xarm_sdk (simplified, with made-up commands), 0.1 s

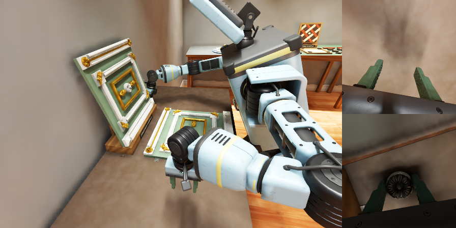R 679 -271 16, 22 -1 -98, -7 -100 0, 50. L 298 452 98, 0 0 -100, 100 -1 0, 63. Base. Camera 244 794 623, 21 -81 -54, -98 -22 -5
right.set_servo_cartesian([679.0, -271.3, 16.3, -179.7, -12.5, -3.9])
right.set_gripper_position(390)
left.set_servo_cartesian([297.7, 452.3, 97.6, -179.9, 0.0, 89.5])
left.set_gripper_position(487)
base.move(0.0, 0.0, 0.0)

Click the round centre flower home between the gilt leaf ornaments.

right.set_servo_cartesian([679.1, -271.8, 31.0, -179.7, -12.6, -3.9])
right.set_gripper_position(319)
base.move(-0.1, 0.1, 0.0)
